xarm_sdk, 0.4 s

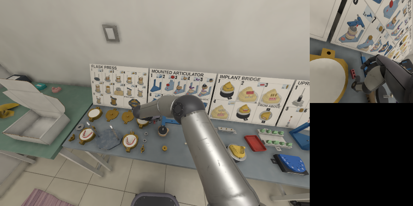R 544 20 24, 1 -2 -100, 60 -80 2, 13, tips 14 21 91, 14 58 92, 5 37 63, -8 34 56. Base. Head 2 46. Camera 132 3 626, 69 3 -72, 4 -100 0
arm.set_servo_cartesian([544.1, 19.9, 23.6, 178.9, 0.1, 36.7])
arm.set_gripper_position(140)
arm.move_thumb(14.2, 21.2, 90.5)
arm.move_index(14.4, 57.6, 91.7)
arm.move_middle(5.1, 36.5, 62.6)
arm.move_ring(-8.0, 33.8, 55.6)
base.move(0.0, 0.0, 0.0)
head.move(2.2, 46.2)

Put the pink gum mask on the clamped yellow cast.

arm.set_servo_cartesian([545.0, 19.4, -1.6, 178.1, -0.2, 37.5])
arm.set_gripper_position(141)
arm.move_thumb(14.3, 20.9, 90.5)
arm.move_middle(5.1, 36.6, 62.7)
arm.move_ring(-8.0, 33.8, 55.7)
base.move(0.0, -0.1, 0.0)
